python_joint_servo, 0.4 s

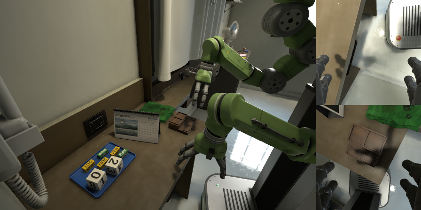R joints 0 -53 75 102 136 146 -145, 363 -135 135, 18 24 -95, 8 -97 -23, 114, tips 18 -65 147, 18 65 147, -18 65 147, -18 -65 147. L joints 3 -48 58 105 135 140 121, 340 178 55, 11 -13 -99, -99 8 -12, 126, tips 18 74 147, 18 -74 147, -18 -74 147, -18 74 147. Torso joints 644. Camera 413 555 505, 17 -84 -51, -98 -20 0
right.servo_j([-0.008, -0.918, 1.301, 1.775, 2.375, 2.556, -2.525])
right.gripper.move(0.114)
right.move_thumb(0.018, -0.065, 0.147)
right.move_index(0.018, 0.065, 0.147)
right.move_middle(-0.018, 0.065, 0.147)
right.move_ring(-0.018, -0.065, 0.147)
left.servo_j([0.060, -0.830, 1.004, 1.828, 2.354, 2.435, 2.108])
left.gripper.move(0.126)
left.move_thumb(0.018, 0.074, 0.147)
left.move_index(0.018, -0.074, 0.147)
left.move_middle(-0.018, -0.074, 0.147)
left.move_ring(-0.018, 0.074, 0.147)
torso.move(0.644)

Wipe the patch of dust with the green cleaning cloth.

right.servo_j([-0.137, -0.586, 1.335, 1.415, 2.248, 2.633, -1.977])
right.gripper.move(0.097)
right.move_thumb(0.018, -0.058, 0.147)
right.move_index(0.018, 0.055, 0.147)
right.move_middle(-0.018, 0.055, 0.147)
right.move_ring(-0.018, -0.054, 0.147)
left.servo_j([0.060, -0.810, 0.972, 1.845, 2.347, 2.445, 2.101])
torso.move(0.646)
